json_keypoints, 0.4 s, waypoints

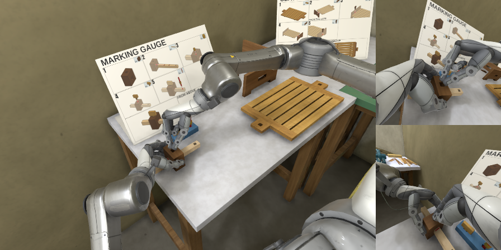R 527 217 80, -22 40 -89, 74 66 11, 0, tips 17 44 135, 18 55 135, 7 47 75, -11 44 66. L 522 220 40, 8 -84 -54, -100 -10 0, 53, tips 13 -16 134, 25 -85 135, 6 -86 135, -11 -86 131. Camera 75 395 584, 66 -34 -67, -52 -85 -8
{"right": {"points": [552.5, 168.7, 187.1, 519.2, 210.1, 79.0, 534.1, 223.2, 81.3], "thumb": [17.4, 44.0, 134.6], "index": [18.0, 55.0, 135.5], "middle": [6.8, 47.1, 74.8], "ring": [-10.7, 43.7, 66.3]}, "left": {"points": [512.6, 320.2, 104.4, 485.8, 216.1, 39.7, 558.8, 223.1, 39.7], "thumb": [12.9, -16.0, 133.9], "index": [25.4, -85.2, 135.2], "middle": [6.4, -85.8, 135.4], "ring": [-10.9, -86.1, 131.3]}}

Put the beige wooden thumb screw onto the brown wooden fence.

{"right": {"points": [558.9, 161.6, 204.1, 523.0, 197.4, 93.8, 551.9, 218.4, 97.1], "thumb": [14.4, 27.5, 133.9], "index": [16.3, 73.0, 135.2], "middle": [6.8, 47.0, 79.9], "ring": [-10.7, 43.6, 70.9]}, "left": {"points": [513.0, 319.8, 101.4, 493.3, 216.6, 36.4, 551.8, 222.2, 36.3], "thumb": [14.9, -66.0, 115.9], "index": [22.7, -55.3, 127.3], "middle": [6.5, -69.1, 131.2], "ring": [-11.2, -78.6, 130.5]}}
